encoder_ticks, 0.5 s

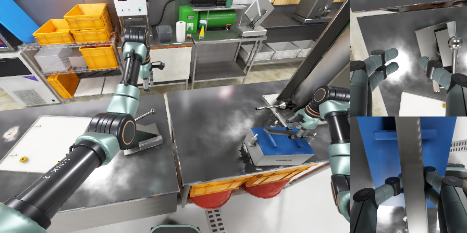R joints 29 43 73 39 -105 165, 518 -541 181, 1 1 -100, -100 -6 -1, 0, tips 0 -8 142, 12 8 144, -12 6 143. L joints 62 -13 57 -8 -110 8, 691 121 323, 17 0 -99, -99 -2 -17, 30, tips 0 24 145, 12 -23 147, -12 -23 147. Torso joints 845. Base. Head 0 49. Camera 134 -4 753, 65 0 -76, 0 -100 0
2381,2536,2876,2487,851,3921,0,0,-8,142,12,8,144,-12,6,143,2757,1904,2697,1956,798,2143,30,0,24,145,12,-23,147,-12,-23,147,845,0,0,2048,2047,2606

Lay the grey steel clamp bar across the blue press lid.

2383,2526,2863,2468,851,3918,0,0,12,130,12,-8,137,-12,-8,136,2755,1904,2701,1956,797,2142,30,0,24,145,12,-23,147,-12,-23,147,845,0,0,2048,2047,2606
